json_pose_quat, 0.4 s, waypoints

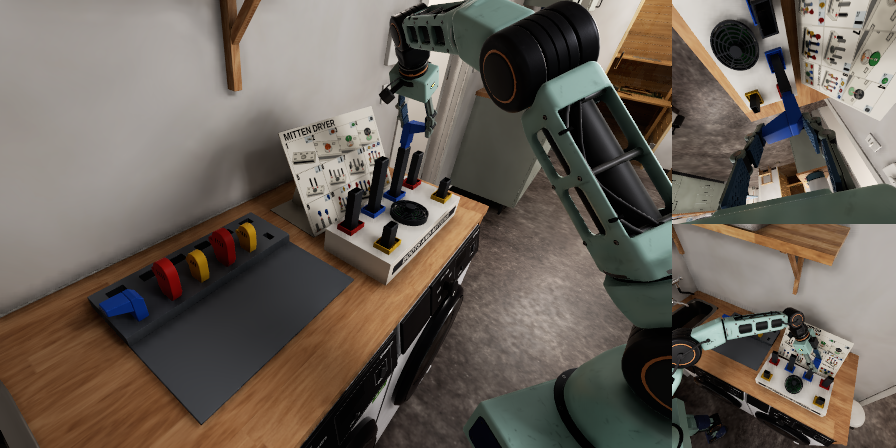R 729 -45 310, 34 -44 -83, 83 56 5, 61. Base. Camera -52 450 604, 76 -29 -58, -29 -95 9
{"arm": {"position": [0.729, -0.045, 0.310], "rotation": [0.268, 0.455, 0.841, -0.116], "gripper": 0.061}, "base": [0.000, 0.000, 0.000]}

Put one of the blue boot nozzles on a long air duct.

{"arm": {"position": [0.729, -0.045, 0.299], "rotation": [0.264, 0.455, 0.842, -0.119], "gripper": 0.052}}
